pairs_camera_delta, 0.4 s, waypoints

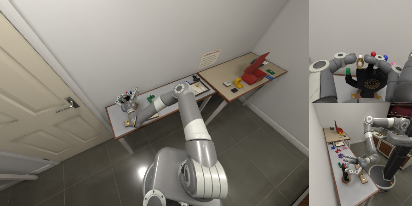R -265 -66 932, -46 -72 51, 89 -40 23, 16, tips 0 -22 158, 30 125 156, 0 18 160, -30 125 156. Camera 952, 0 -58 -82

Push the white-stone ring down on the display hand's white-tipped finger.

position x=+0 y=-3 z=-1 grip=-3 thumb thumb_x=+0 thumb_y=+3 thumb_z=-1 index index_x=+0 index_y=-1 index_z=+0 middle middle_x=+0 middle_y=-2 middle_z=+0 ring ring_x=+0 ring_y=-1 ring_z=+0
